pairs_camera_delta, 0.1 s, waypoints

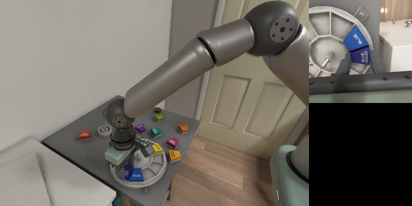R -92 218 504, -3 86 51, -48 43 -76, 39. Base. Camera 1302, 3 -86 -51

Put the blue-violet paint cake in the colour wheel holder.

position x=+0 y=+3 z=+1 rotation rx=+0.4 ry=-0.3 rz=-0.3 grip=-2 | base forward=+0 left=+0 turn_left=+0.0
